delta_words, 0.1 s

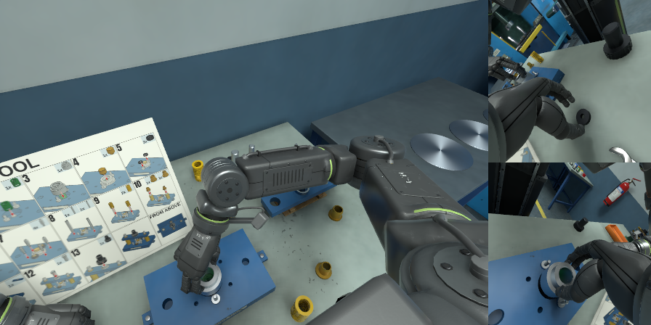R -74 474 156, -1 100 0, -53 0 -85, 35, tips 12 14 104, 20 63 105, 6 62 105, -9 36 47, -18 35 43. L -293 521 52, 0 100 0, -100 0 3, 40, tips 13 -13 105, 20 -66 106, 6 -66 106, -8 -34 56, -18 -32 50. Base. Head -27 46. Camera 556, 0 72 69, 100 0 0

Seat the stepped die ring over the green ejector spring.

R left 1 down 1 away 3 tipnear 1 tipright 1 close 15t504532489i498482495m499484494r500499500l500500500 L right 0 tipaway 0 open 1t500501500i500500500m500500500l500500500 B500500500
